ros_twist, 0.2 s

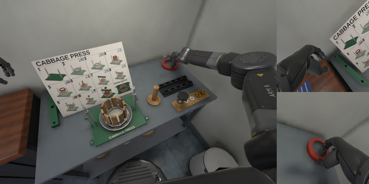R 717 -365 54, 22 -6 -97, 95 -22 22, 33, tips 15 23 124, 23 71 125, 6 71 125, -10 40 66, -21 39 59. L 491 448 257, 0 0 -100, -100 -7 0, 29, tips 15 -25 124, 23 -69 125, 6 -69 125, -10 -40 66, -21 -39 60. Base. Head -9 49. Camera 90 -11 574, 61 -10 -78, -16 -99 1

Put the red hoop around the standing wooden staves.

right_twist: {linear: {x: -0.001, y: 0.000, z: -0.011}, angular: {x: 0.02, y: 0.00, z: -0.02}}
right_gripper: {position: 0.033}
right_thumb: {thumb_x: 0.000, thumb_y: 0.000, thumb_z: 0.000}
right_index: {index_x: 0.000, index_y: 0.000, index_z: 0.000}
right_middle: {middle_x: 0.000, middle_y: 0.000, middle_z: 0.000}
right_ring: {ring_x: 0.000, ring_y: 0.000, ring_z: 0.000}
right_little: {little_x: 0.000, little_y: 0.000, little_z: 0.000}
left_twist: {linear: {x: 0.000, y: 0.000, z: 0.000}, angular: {x: 0.00, y: 0.00, z: 0.00}}
left_gripper: {position: 0.029}
left_thumb: {thumb_x: 0.000, thumb_y: 0.000, thumb_z: 0.000}
left_index: {index_x: 0.000, index_y: 0.000, index_z: 0.000}
left_middle: {middle_x: 0.000, middle_y: 0.000, middle_z: 0.000}
left_ring: {ring_x: 0.000, ring_y: 0.000, ring_z: 0.000}
left_little: {little_x: 0.000, little_y: 0.000, little_z: 0.000}
cmd_vel: {linear: {x: 0.000, y: 0.000}, angular: {z: 0.00}}
head: {pan: 0.00, tilt: 0.00}
